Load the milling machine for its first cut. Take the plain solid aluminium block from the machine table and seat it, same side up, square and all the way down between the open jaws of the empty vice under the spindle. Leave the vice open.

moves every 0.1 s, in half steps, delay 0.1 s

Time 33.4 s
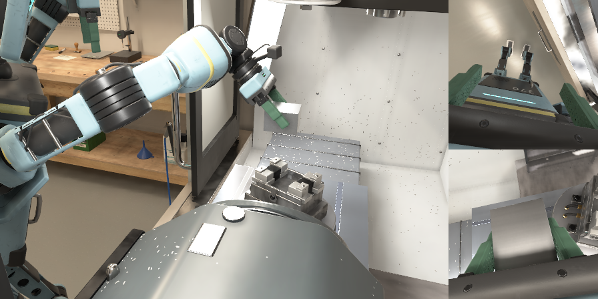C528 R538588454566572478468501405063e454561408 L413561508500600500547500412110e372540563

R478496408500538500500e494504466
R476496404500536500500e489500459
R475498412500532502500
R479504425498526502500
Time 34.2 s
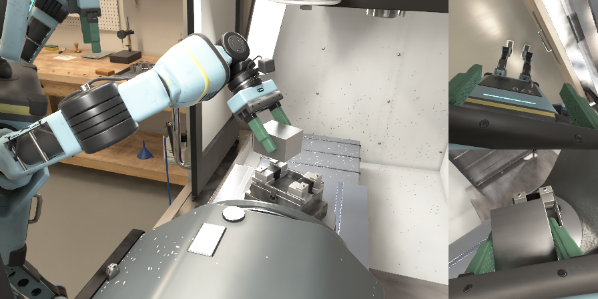C528 R531589423553572455435500424063e451563393 L414561508499600500547500412110e372540563

hold
hold
R505496490498502500500
R509496477e504514492
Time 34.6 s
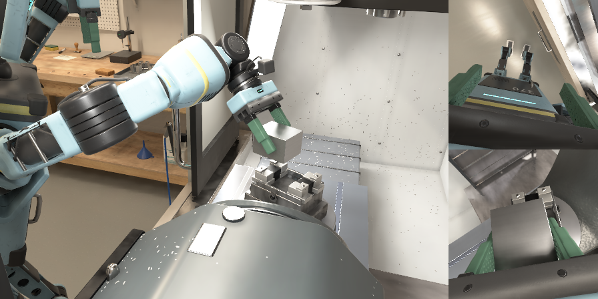C528 R531589423552572455435500424063e451564392 L413561508499600500547500412110e372540563

R514498463e503524480
R517500457e499516480
R514504463500502498500
R510510475
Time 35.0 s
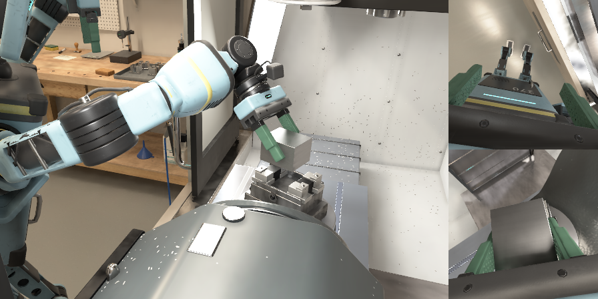C528 R535590415552572454434500425063e452567389 L413561508499600500547500412110e372540563

R505514484
R502512494
R500510500500500500500
R498510502
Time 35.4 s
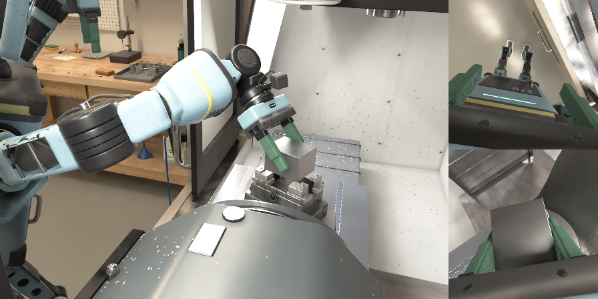C528 R536593412552572454433500426063e452569387 L414561508499600500547500412110e372540563

R496508502
R498506502
R498504500
R498506500
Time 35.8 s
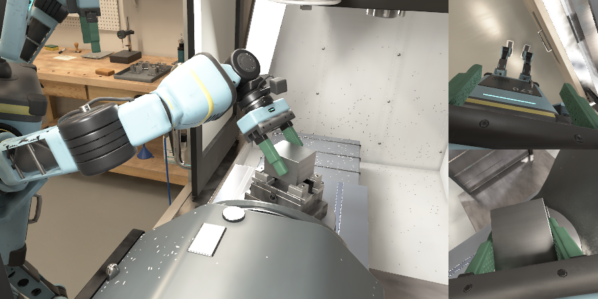C528 R536595412552572454433501426063e452570387 L413561508500600500547500412110e372540563

hold
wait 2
R500498500500500500500
hold
hold
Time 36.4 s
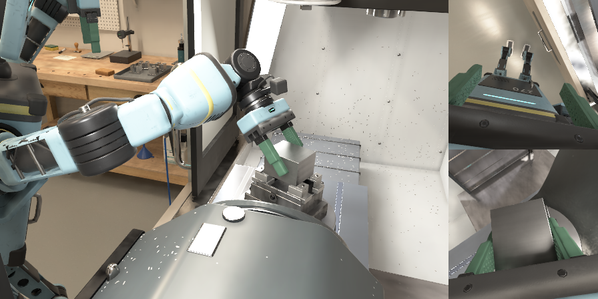C528 R536595412552573455433501426063e452570386 L413561508499600500547500412110e372540563

hold
R498496502500500500500
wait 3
R500500500500500500522
hold
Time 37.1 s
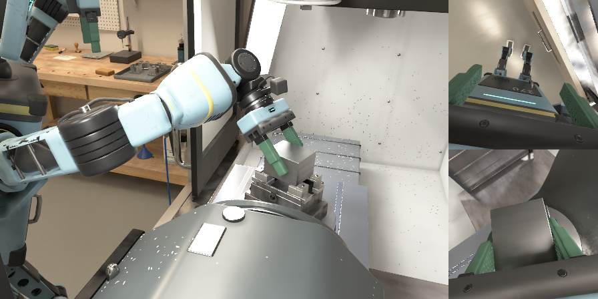C528 R536595412552573455433501425063e452570386 L413561508499600500547500412110e372540563

hold
hold
R498500500498500500525
R492488505
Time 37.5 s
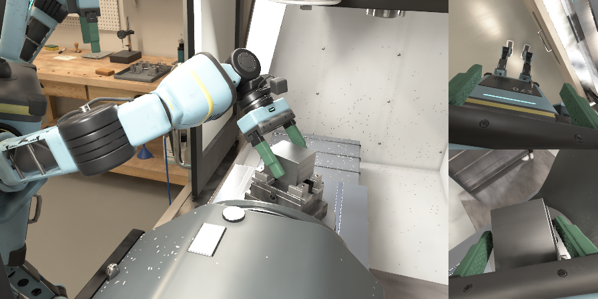C528 R536595412552573455433501425092e452570386 L413561508499600500547500412110e372540563

R483476515498500500500
R470460528
R458450537
R445444549
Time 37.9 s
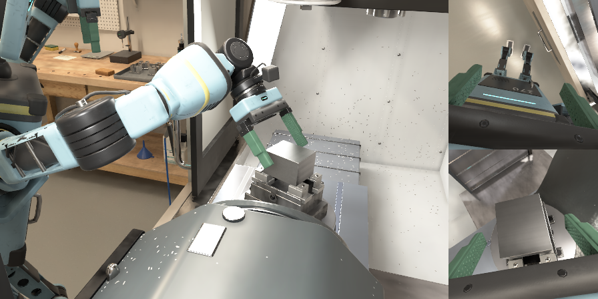C528 R531589416552572454433500425110e451568387 L413561508499600500547500412110e372540563

R438446556
R443456553
R451468543
R464480532e493478516
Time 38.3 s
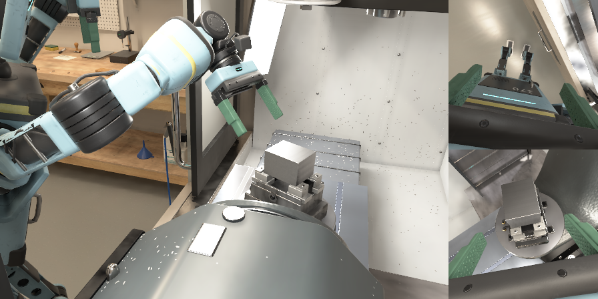C528 R519579427552572454434500425110e449562391 L413561508499600500547500412110e372540563

R477486521
R489494509
R496498504
hold
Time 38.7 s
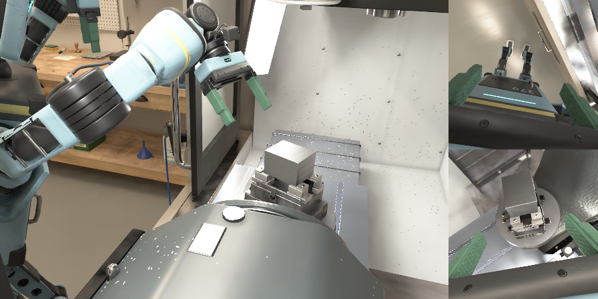C528 R514576431552572454433500425110e448559393 L413561508499600500547500412110e372540563

hold
hold
hold
hold
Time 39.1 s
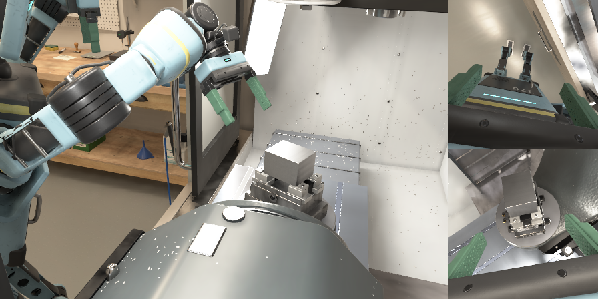C528 R514576431552572454433500425110e448559393 L413561508499600500547500412110e372540563

hold
hold
hold
hold
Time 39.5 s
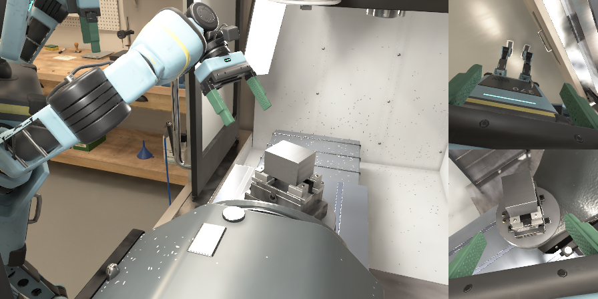C528 R514576431552572454433500425110e448559393 L413561508499600500547500412110e372540563

done
